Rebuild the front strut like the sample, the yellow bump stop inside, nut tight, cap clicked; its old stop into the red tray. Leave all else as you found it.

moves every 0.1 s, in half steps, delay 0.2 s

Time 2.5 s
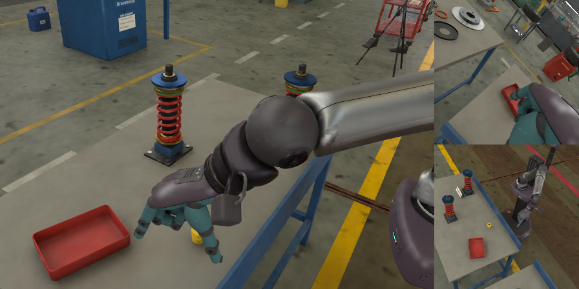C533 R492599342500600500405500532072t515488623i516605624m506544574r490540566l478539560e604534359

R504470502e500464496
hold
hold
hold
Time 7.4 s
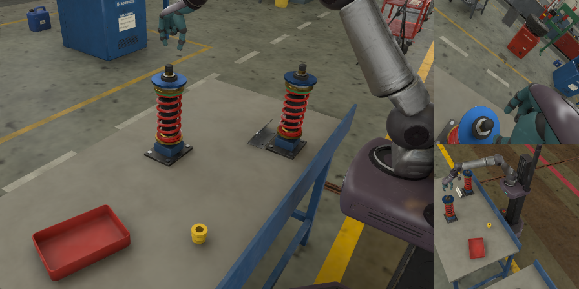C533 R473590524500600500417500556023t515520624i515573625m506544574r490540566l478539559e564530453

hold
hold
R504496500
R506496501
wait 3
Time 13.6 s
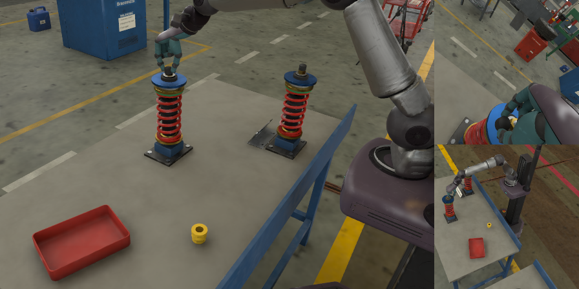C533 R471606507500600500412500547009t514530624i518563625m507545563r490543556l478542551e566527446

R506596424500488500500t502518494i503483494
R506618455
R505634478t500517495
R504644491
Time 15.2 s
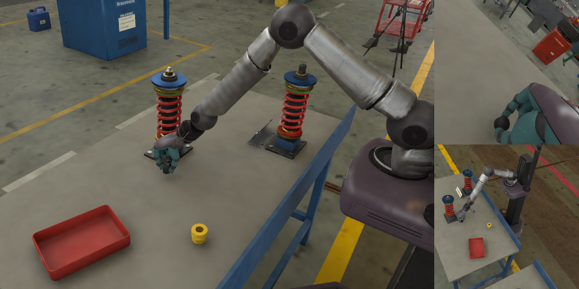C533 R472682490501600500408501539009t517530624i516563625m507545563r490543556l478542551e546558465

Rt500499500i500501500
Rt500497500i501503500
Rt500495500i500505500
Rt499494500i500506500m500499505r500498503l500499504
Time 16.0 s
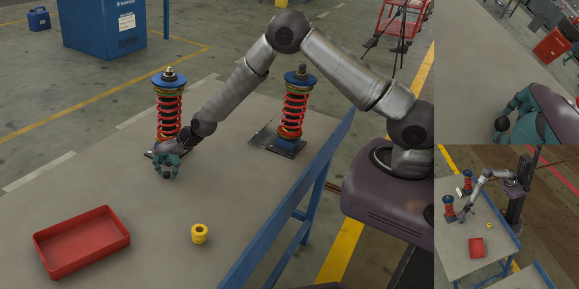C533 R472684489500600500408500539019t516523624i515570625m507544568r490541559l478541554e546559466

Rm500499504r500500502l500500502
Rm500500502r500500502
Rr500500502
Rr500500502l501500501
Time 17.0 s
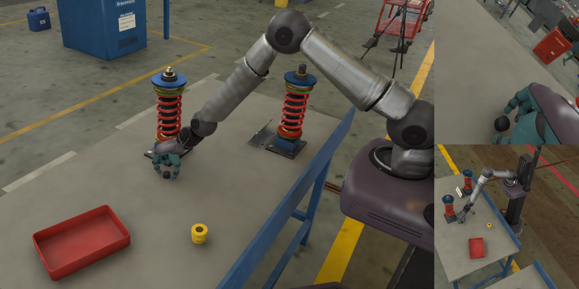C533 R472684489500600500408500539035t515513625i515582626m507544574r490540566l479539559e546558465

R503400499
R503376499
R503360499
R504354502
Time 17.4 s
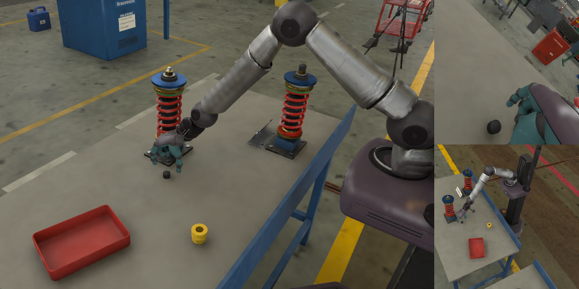C533 R472673489500600500408500539047t515504624i515589625m507544574r490540566l478539560e549549460

R504352502
R504350502e545430435
R504350502e545436436
R503350499e545444441
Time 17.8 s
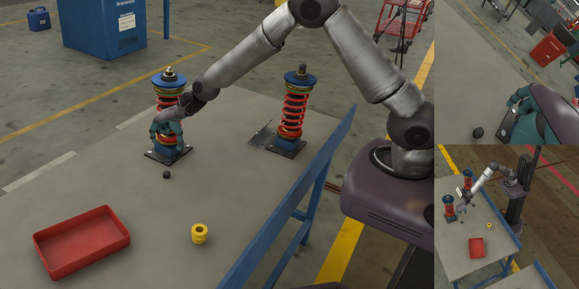C533 R472650490500600500408500539047t515504624i515589625m507544574r490540566l478539560e557536451

R501352503e545452452
R501358509
R500374526500504500500
R497394547500506500500
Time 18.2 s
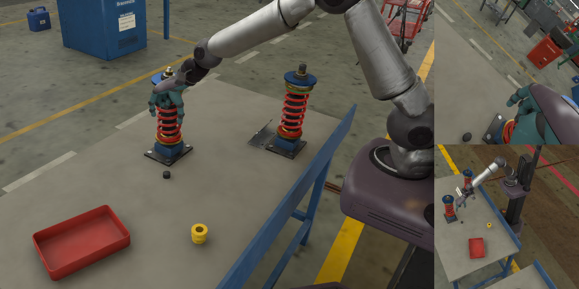C533 R472627490500600500408500539047t515504624i515589625m507544574r490540566l478539560e564527442

R494420576500512500500
R489444602500514500500
R485466622500518500500
R483480632500518500500
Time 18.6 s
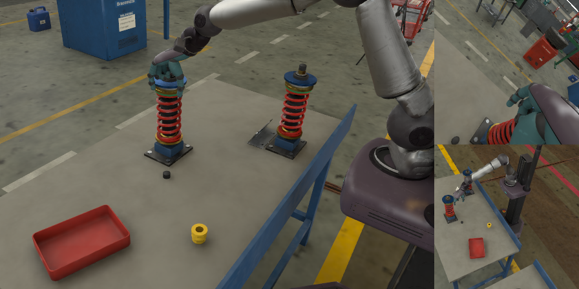C533 R471611497500600500409500542047t515504624i515589625m507544574r490540566l478539560e565527443

R485494626500518500500
R487504612499516502500
R490514585499512502500
R494520560501508503500
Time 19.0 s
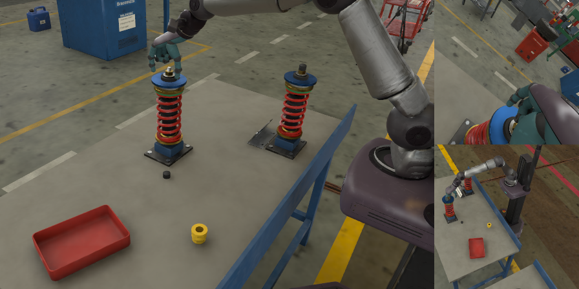C533 R468608517501600500414501551047t515504624i515589625m507544574r490540566l478539560e559534453

R498520534
R501516518502502501500
R502508505
hold
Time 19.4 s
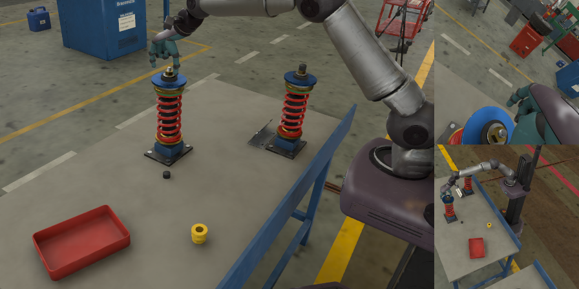C533 R467611527500600500416500555047t515504624i515589625m507544574r490540566l478539560e556539457

hold
hold
R494500515
R485500530
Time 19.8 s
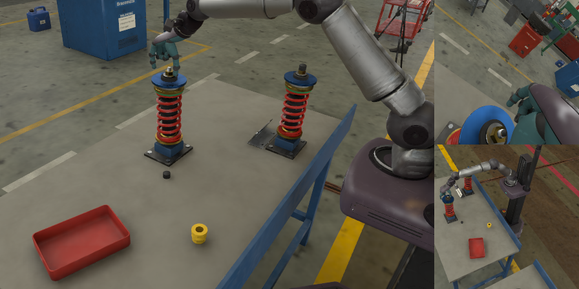C533 R467612527500600500416500555047t515504624i515589625m507544574r490540566l478539560e556539457

R482500538
R481498533
R479498524
R475496513t501508501
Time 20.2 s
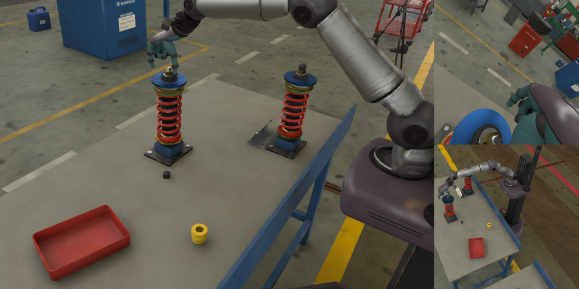C533 R464612532500600500416500555053t514498624i515589625m507544574r490540566l478539560e554543461

R473496502t503510501
R473496491t505510501
R481496479t507508501
R488498471
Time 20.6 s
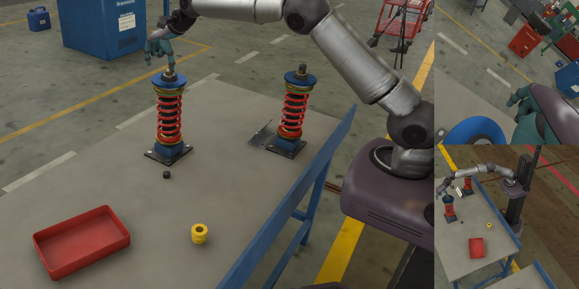C533 R461612534500600500416500555047t510505624i515589625m507544574r490540566l478539560e552547463

R501498468t508500500
R511500470t508496500
R518500477t506492500
R526500485t503489500
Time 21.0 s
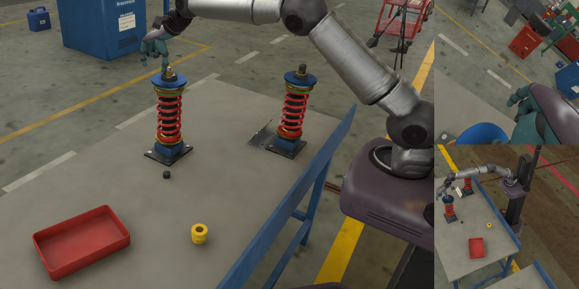C533 R459611530500600500416500555037t517515624i515589625m507544574r490540566l478539560e552546461

R529500499t499488500
R529500508t496488499
R525500517t493490499
R518498525t492493499
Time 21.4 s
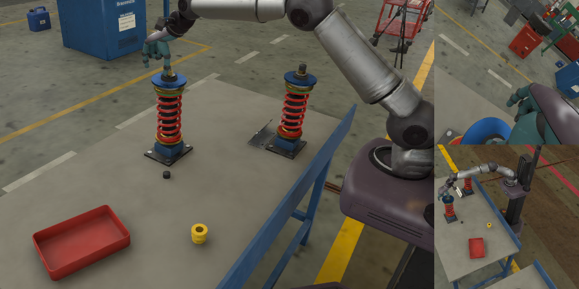C533 R462612528500600500416500555046t523506625i515589625m507544574r490540566l478539560e553543459

R508496527t491497500
R499496528t491502500
R489496521t490506500
R481498514t492510500
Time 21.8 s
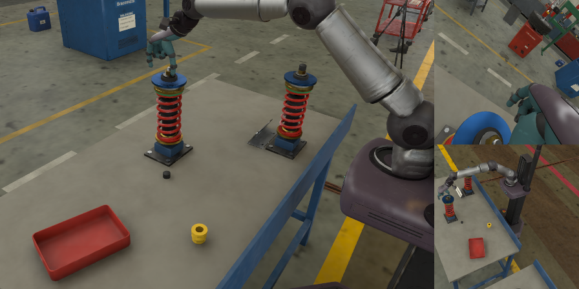C533 R464612531500600500417500555058t518494623i515589625m507544574r490540566l478539560e554543461

R477498503t497510500
R477498492t501509500
R484496482t504507501
R489496476t507505501
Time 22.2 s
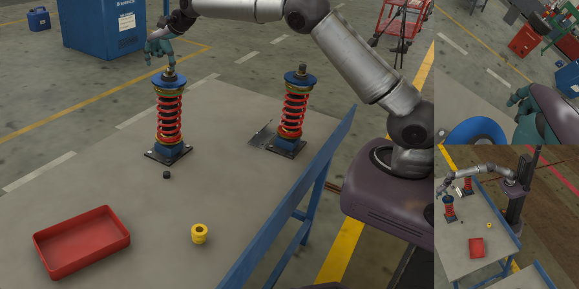C533 R461612533500600500416500555048t507503623i515589625m507544574r490540566l478539560e552547463

R498496473t509502501e494494478
R506498470t511498501
R515500474t512494501
R524500480t511489501
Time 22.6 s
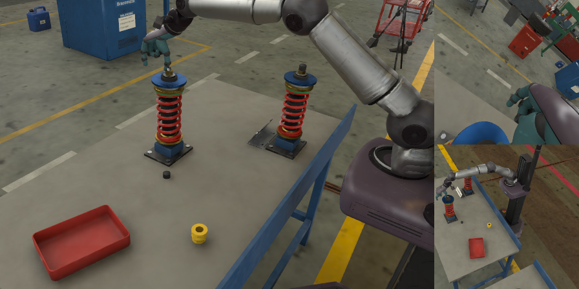C533 R459611530500600500416500554036t509516623i515589625m507544574r490540566l478539560e552546461

R529504493t508484501
R530502506t501483500
R525500517t496486499
R518498523t493490499
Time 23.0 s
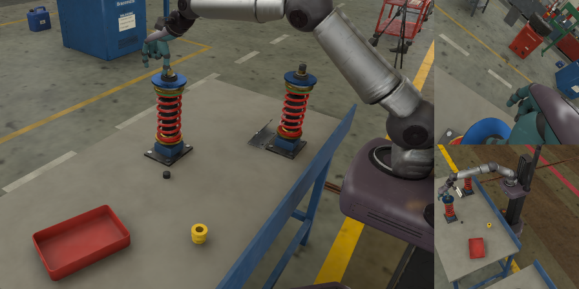C533 R462611528500600500416500555046t524506625i515589625m507544574r490540566l478539560e553543458

R508498527t492495499
R500498526t491500500
R491498522t491505500
R483498514t491509500
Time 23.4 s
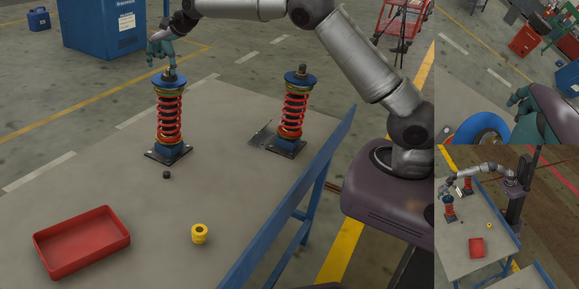C533 R464612531500600500416500555059t521493623i515589625m507544574r490540566l478539560e553544460

R476496505t495511500
R475496493t500510500
R482496481t504508501
R489496474t507506501
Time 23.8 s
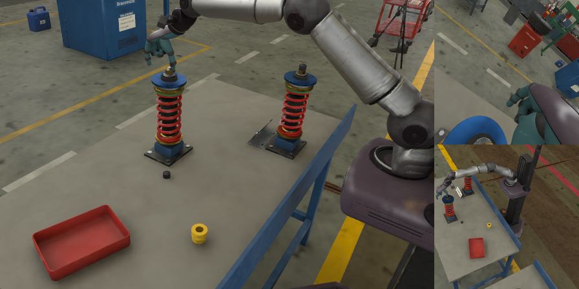C533 R461612533500600500416500555049t507502623i515589625m507544574r490540566l478539560e552547463

R497496471t509503501
R506498470t511499501
R515500474t512494501
R526502481t511488501
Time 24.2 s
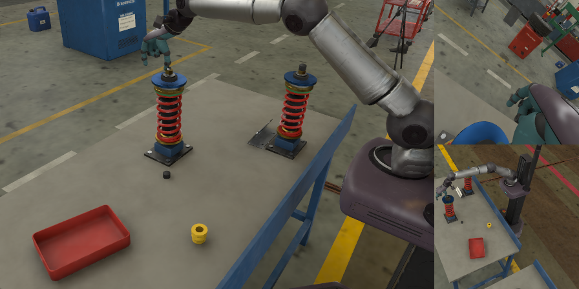C533 R459611530500600500416500554036t510516623i515589625m507544574r490540566l478539560e552546461

R531504494t507484501
R531502504t500483500
R522500509t495487499
Rt493492499
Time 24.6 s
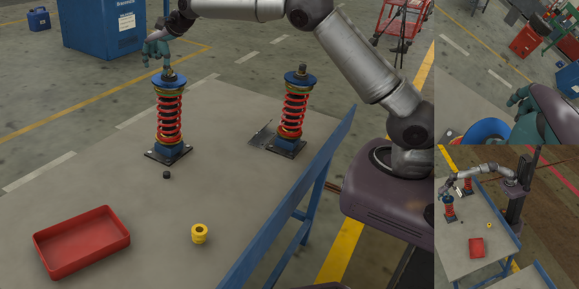C533 R462611527500600500416500555046t524505625i515589625m507544574r490540566l478539560e553543458

R508498506t492496499
Rt492501500
Rt494503500
Rt497505500
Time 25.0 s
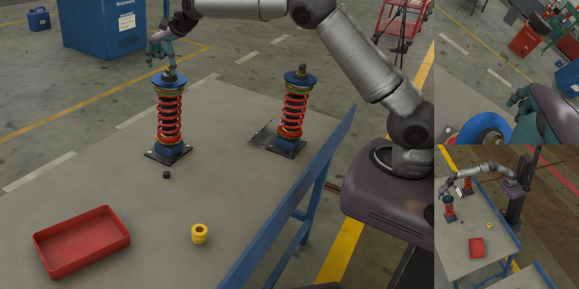C533 R464611529500600500416500555055t517496624i515589625m507544574r490540566l478539560e554542459

R504498502t498506500
R503496508t499507500
R504496517t499507500
R499496523t499508500
R493496525t498509501
R484496522t498510501
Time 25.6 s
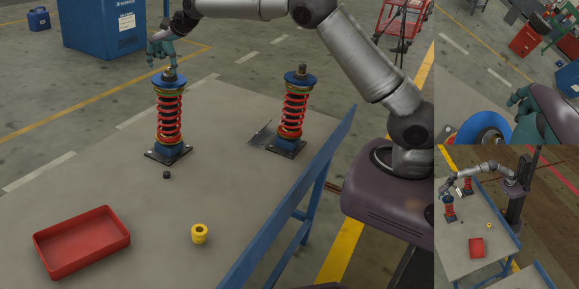C533 R464611529500600500416500555053t516498624i515589625m507544574r490540566l478539560e554543460

R477498512t501511501
R476498501t504511501
R476498490
R483498480t506505500
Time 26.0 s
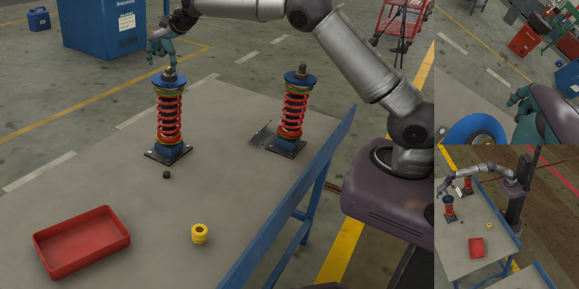C533 R462611533500600500416500555047t510505624i515589625m507544574r490540566l478539560e552546463

R489498474t507501500
R499498471t507497500
R507500473t506494500
R518500477t504491500
